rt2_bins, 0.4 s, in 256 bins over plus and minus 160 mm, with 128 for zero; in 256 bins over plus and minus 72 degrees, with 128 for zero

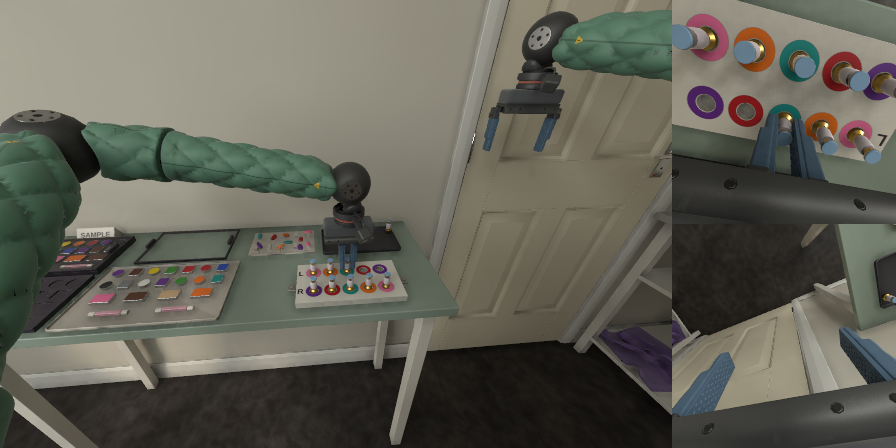R 801 -383 297, 0 0 -100, 0 100 0, 110. L 645 9 41, 0 0 -100, -16 99 0, 14. Camera 153 4 433, 87 6 -49, 7 -100 0

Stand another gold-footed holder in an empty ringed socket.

0 128 128 128 128 128 128 0 128 128 128 128 128 128 193
